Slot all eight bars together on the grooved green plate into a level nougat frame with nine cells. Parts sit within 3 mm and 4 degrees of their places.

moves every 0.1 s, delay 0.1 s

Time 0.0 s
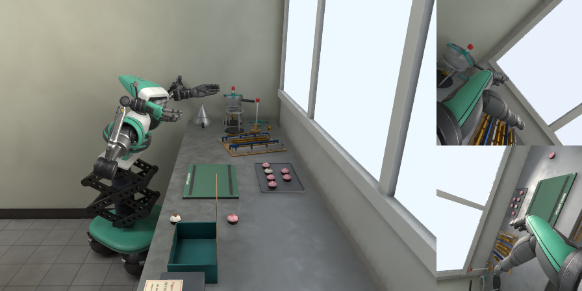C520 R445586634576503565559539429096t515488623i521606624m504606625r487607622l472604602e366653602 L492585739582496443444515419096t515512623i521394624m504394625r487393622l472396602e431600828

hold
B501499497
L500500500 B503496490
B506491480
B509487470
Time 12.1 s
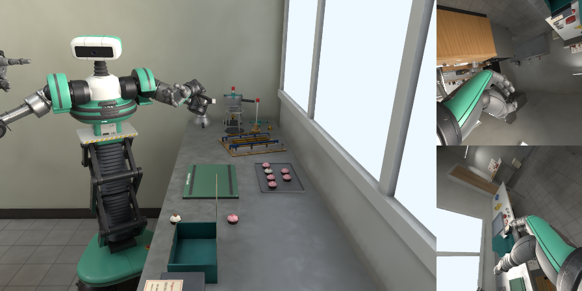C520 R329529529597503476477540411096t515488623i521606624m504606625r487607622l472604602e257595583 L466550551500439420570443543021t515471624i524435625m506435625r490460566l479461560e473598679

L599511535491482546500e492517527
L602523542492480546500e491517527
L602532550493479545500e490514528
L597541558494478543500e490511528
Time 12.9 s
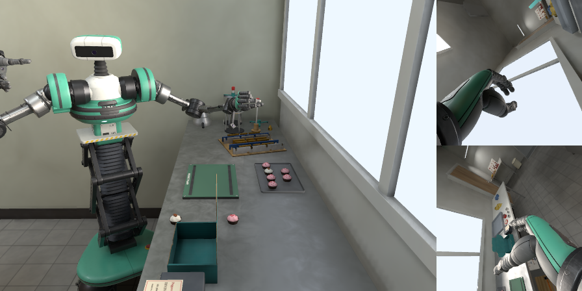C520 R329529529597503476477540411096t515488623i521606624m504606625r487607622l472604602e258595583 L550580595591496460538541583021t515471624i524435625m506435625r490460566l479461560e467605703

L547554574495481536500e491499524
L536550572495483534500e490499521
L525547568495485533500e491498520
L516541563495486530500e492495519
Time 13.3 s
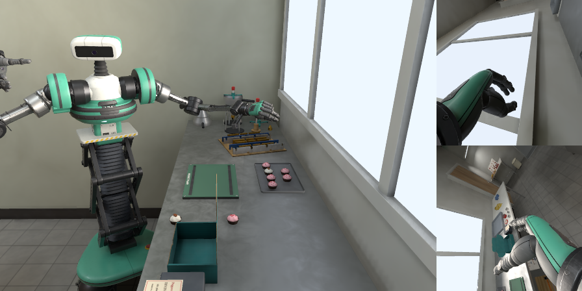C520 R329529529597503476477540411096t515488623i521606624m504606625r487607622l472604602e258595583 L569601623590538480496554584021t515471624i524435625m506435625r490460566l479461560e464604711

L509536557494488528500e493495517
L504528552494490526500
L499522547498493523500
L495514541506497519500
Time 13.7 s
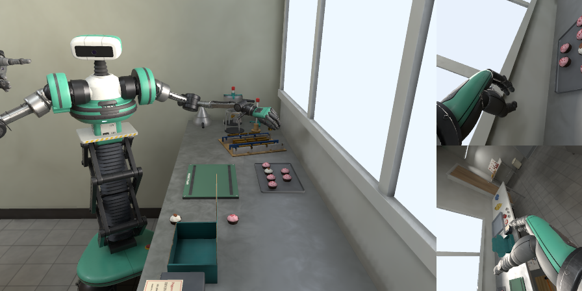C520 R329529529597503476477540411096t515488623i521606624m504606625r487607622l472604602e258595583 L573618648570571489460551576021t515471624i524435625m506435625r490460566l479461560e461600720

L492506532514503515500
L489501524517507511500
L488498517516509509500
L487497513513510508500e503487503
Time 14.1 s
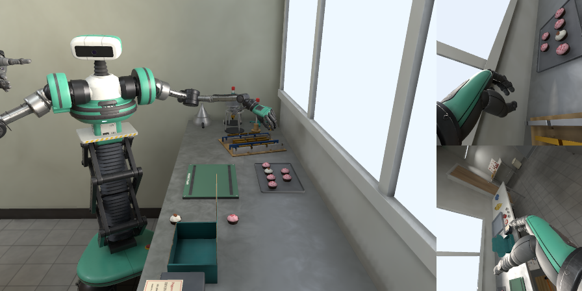C520 R329529529597503476477540411096t515488623i521606624m504606625r487607622l472604602e258595583 L569623663552585501453528584021t515471624i524435625m506435625r490460566l479461560e461595724

L487495510511511507500e503487503
L488496508509510506500e503489502
L489496505508509505500e502491501
L490496503506508504500e503492500
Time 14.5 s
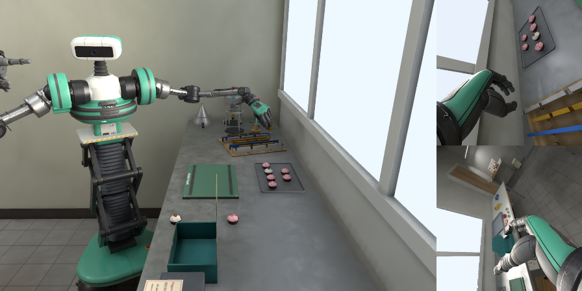C520 R329529529597503476477540411096t515488623i521606624m504606625r487607622l472604602e257595583 L564621668544589508465509593021t515471624i524435625m506435625r490460566l479461560e462590725

L492496502504507503500e502494500
L495497502503505502500
L497498501
L499499500501501501500
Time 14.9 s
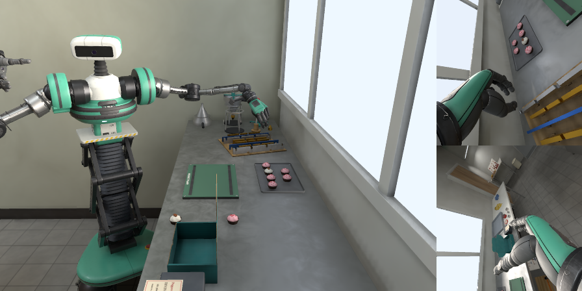C520 R329529529597503476477540411096t515488623i521606624m504606625r487607622l472604602e258595583 L560620670542590510475501597021t515471624i524435625m506435625r490460566l479461560e463587725

hold
hold
hold
L498505500
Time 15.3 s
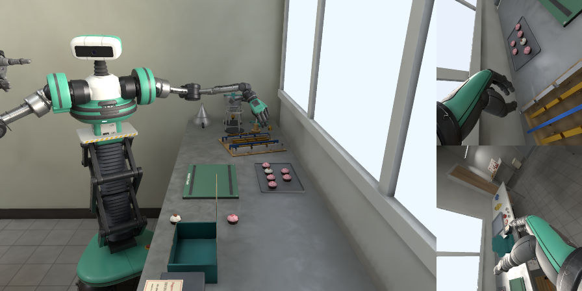C520 R329529529597503476477540411096t515488623i521606624m504606625r487607622l472604602e258595583 L560620670541591511475500597021t515471624i524435625m506435625r490460566l479461560e463587725

L497511500
L495519499
L494524498500499500500
L493531498
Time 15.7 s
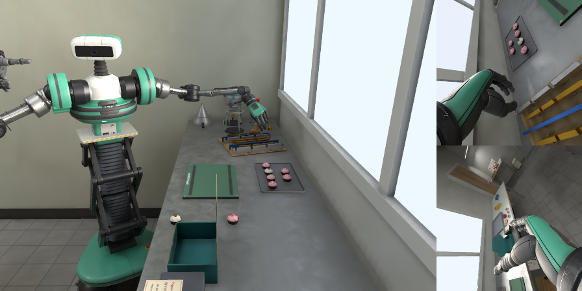C520 R329529529597503476477540411096t515488623i521606624m504606625r487607622l472604602e258595583 L558626669541591511475500597021t515471624i524435625m506435625r490460566l479461560e462589726

L494534498e494507504
L496531498e496505502
L497526499e498503501
L499517500
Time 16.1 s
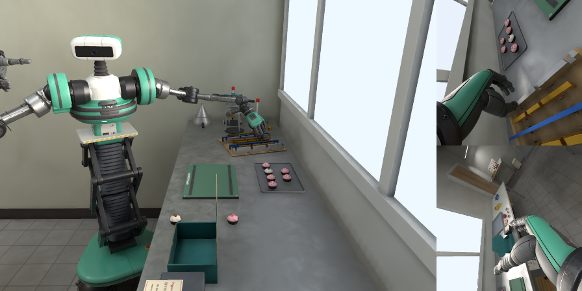C520 R329529529597503476477540411096t515488623i521606624m504606625r487607622l472604602e258594583 L556640668541591511474500597021t515471624i524435625m506435625r490460566l479461560e460592727

L499511500
L500505500
hold
hold
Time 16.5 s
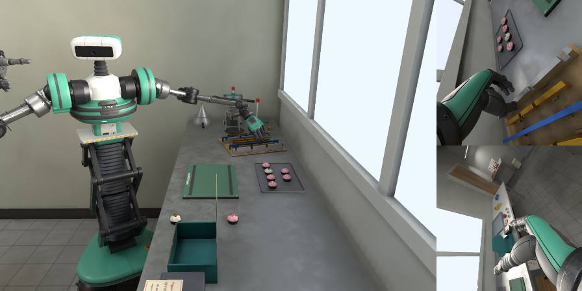C520 R329529529597503476477540411096t515488623i521606624m504606625r487607622l472604602e258595583 L556643669541591511474500597021t515471624i524435625m506435625r490460566l479461560e460593727

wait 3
L500502499
L500504499
L500505500
L500505500
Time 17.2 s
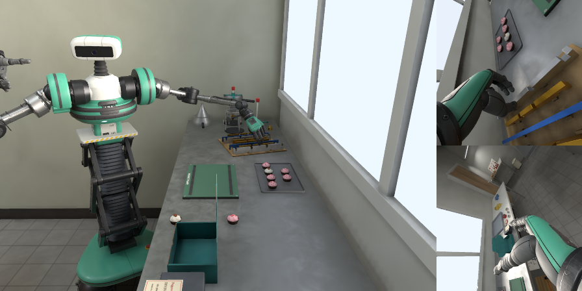C520 R329529529597503476477540411096t515488623i521606624m504606625r487607622l472604602e258595583 L556644668541591511474500597021t515471624i524435625m506435625r490460566l479461560e460593727

L500505500
L500504500
L500505500500501500500
L500505500
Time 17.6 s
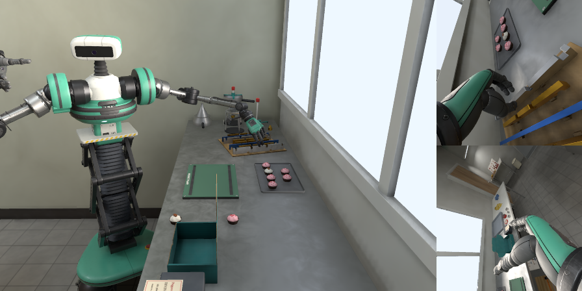C520 R329529529597503476477540411096t515488623i521606624m504606625r487607622l472604602e258595583 L556646668541591511474500597021t515471624i524435625m506435625r490460566l479461560e460593726

L500505500
L499505500
L499505500
L500504500
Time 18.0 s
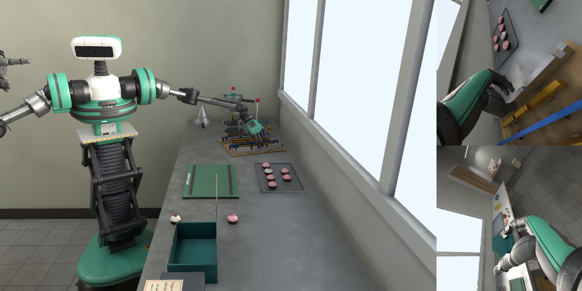C520 R329529529597503476477540411096t515488623i521606624m504606625r487607622l472604602e258595583 L556649668541591511475500597021t515471624i524435625m506435625r490460566l479461560e460594726

L500504500
L500505500
hold
hold
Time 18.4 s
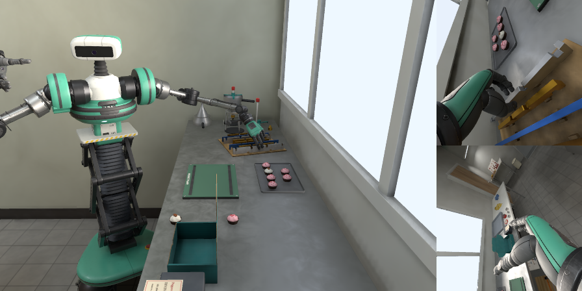C520 R329529529597503476477540411096t515488623i521606624m504606625r487607622l472604602e258595583 L556651668541591511475500597021t515471624i524435625m506435625r490460566l479461560e460594726

hold
Lt500494500i500505500m500505500
hold
Li500506500m500505500
Lt500500499i500506500m500505500
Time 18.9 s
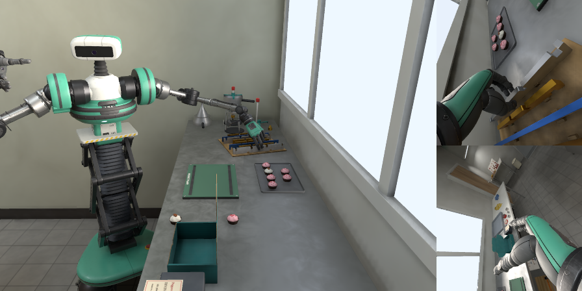C520 R329529529597503476477540411096t515488623i521606624m504606625r487607622l472604602e258595583 L556651668541591511475500597012t515467625i524439626m506440625r490460566l479461560e460594726

Lt500501500i500506500m500505500
Li500501500m500503500
Lt501490497i499503498m500502498r500500499l500500499
Lt502481494i499506497m500504497r500500497l500500497
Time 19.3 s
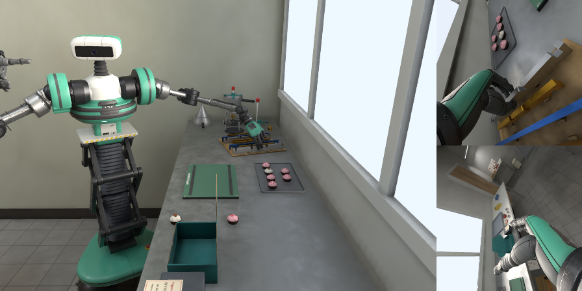C520 R329529529597503476477540411096t515488623i521606624m504606625r487607622l472604602e258595583 L556651668541591511475500597010t515469625i524444626m506444626r490460566l479461560e460594726

Lt502476491i498509496m500508495
Lt502479492i498510496r500500497
Lr500500497l501500498e498505499
Ll501499498e496514496
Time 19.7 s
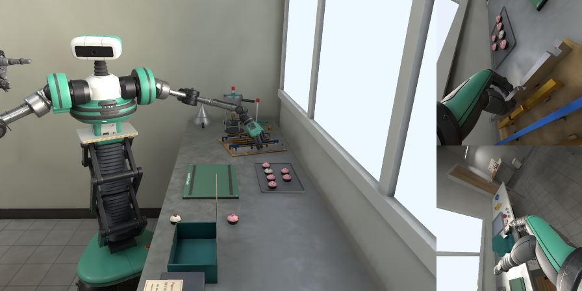C520 R329529529597503476477540411096t515488623i521606624m504606625r487607622l472604602e258595583 L556651668541591511475500597007t515465624i524443625m507443625r490460563l479461557e460594726

Lm499509496r500500497l501499498e494522493
L501499500r500500497l500500498e494524490
Le494524488
Lr500499497l500500498e494524486
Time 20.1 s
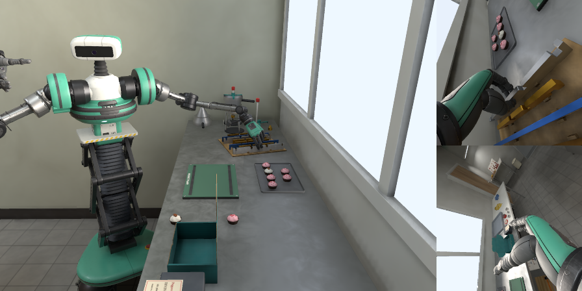C520 R329529529597503476477540411096t515488623i521606624m504606625r487607622l472604602e258595583 L556651668541591511475500597007t515465624i524443625m507443625r490460560l479460554e458602723

L500499499e494523485
L500498499e495520484
L500495499t502480493r500499499l500499499e497512489
L500490500
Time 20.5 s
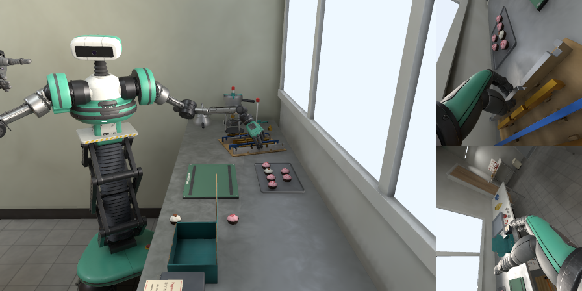C520 R330529529597503476477540411096t515488623i521606624m504606625r487607622l472604602e257595583 L556651668541591511475500597007t515465624i524443625m507443625r490459557l479460552e456612717

L500481500
L499474500m499510495r499499499l500499499
L497467496499498499500
L495464491499496499500
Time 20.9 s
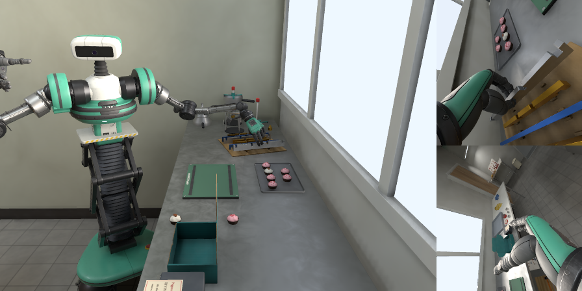C520 R330529529597503476477540411096t515488623i521606624m504606625r487607622l472604602e257595583 L556643668541591511475500597007t515465624i524443625m507443625r490458556l478458551e457611717

L489473478499491498500
L483486465498486497500
L479495458498483497500m499507497r500499500
L479498457498482497500
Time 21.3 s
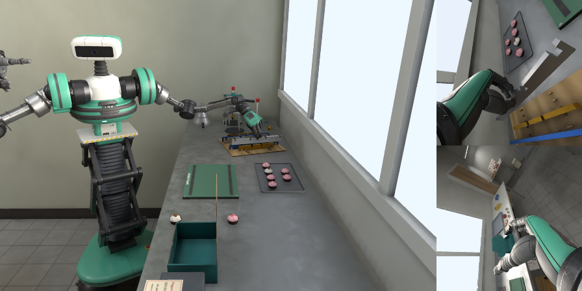C520 R330529529597503476477540411096t515488623i521606624m504606625r487607622l472604602e257595583 L552634660542590514463503593005t515464624i524443625m507444624r490458556l478458551e456612717

L479498457497482496500
L479499457497482497500
L479499457497482497500
L479499458497482496500
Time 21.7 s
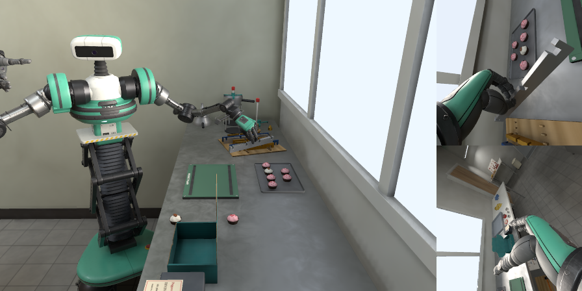C520 R330529529597503476477540411096t515488623i521606624m504606625r487607622l472604602e257595583 L541634640541588523438508578005t515464624i524443625m506444624r490457556l478458551e456616709

L479499458497482496500
L480498458498482497500
L480498458498482497500
L480498458498482496500
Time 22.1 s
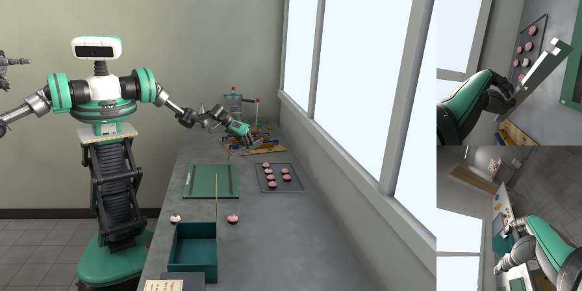C520 R330529529597503476477540411096t515488623i521606624m504606625r487607622l472604602e257595583 L532634622538587531420514558005t515464624i524443625m506444624r490457556l478458551e458620692

L480498458497482496500
L480498458497483496500
L480498458498483497500
L480498458498483497500
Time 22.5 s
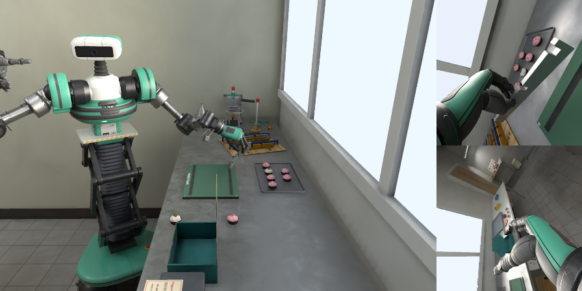C520 R330529529597503476477540411096t515488623i521606624m504606625r487607622l472604602e257595583 L523634605533587537409520535005t515464624i524443625m506444624r490457556l478458551e456622669

L480498458497482496500
L480499459497483496500
L483507465498486497500
L487516474499489498500
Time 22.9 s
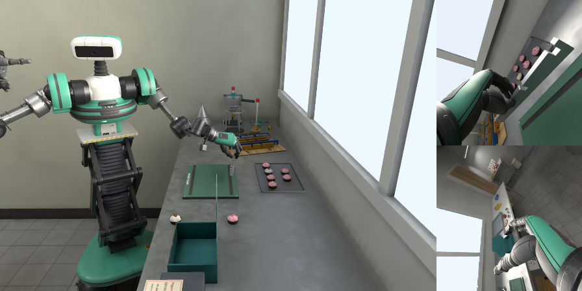C520 R330529529597503476477540411096t515488623i521606624m504606625r487607622l472604602e257594583 L514634587527587541404525510005t515464624i524443625m506444624r490457556l478458551e449617647

L493522486499494499500
L498522495
L500518501
L500511501
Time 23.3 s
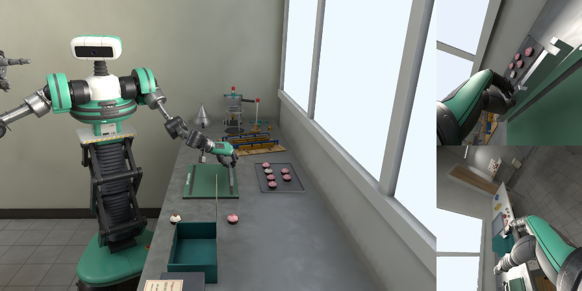C520 R329529528597503476477540411096t515488623i521606624m504606625r487607622l472604602e257595583 L511643582525587543404527502005t515464624i524443625m506444624r490457556l478458551e446616642

L500504500
hold
L499499500
hold
